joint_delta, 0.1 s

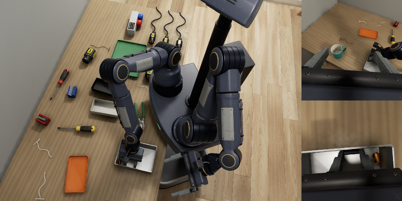R joints -31 73 14 103 70 -20 82, 366 177 19, 22 37 -91, 86 -52 0, 37. L joints 73 -37 -6 138 52 68 67, 248 349 359, 80 -11 -58, -14 -99 -1, 110. Torso joints 578. Base. Camera 415 501 1290, -18 -44 -88, -95 32 4

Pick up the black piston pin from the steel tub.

R500499500501501500500490 L499497507504504495503500 B500500500
